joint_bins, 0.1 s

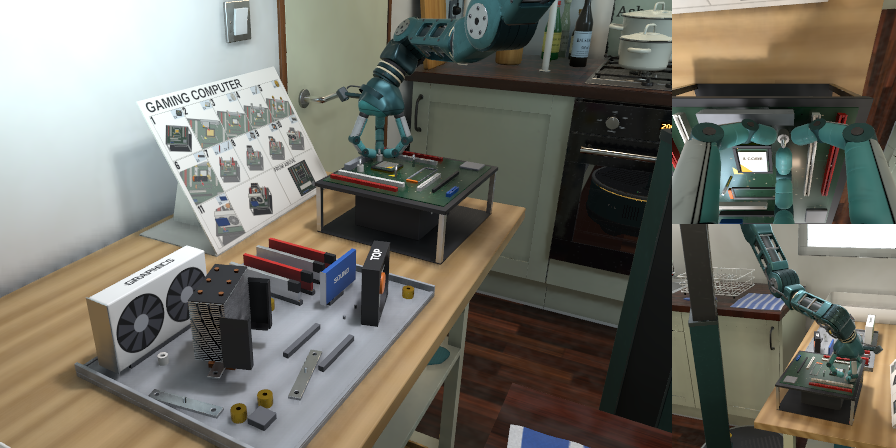R joints 67 36 50 40 -89 84, 336 -413 116, 0 0 -100, -89 -46 0, 19, tips 0 -18 136, 15 9 136, -14 8 136. Torso joints 824. Base. Camera 431 759 488, 0 -91 -41, -100 0 0

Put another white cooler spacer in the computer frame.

128 127 134 128 124 131 32 128 128 128 128 128 128 127 128 128 128 128 128 128
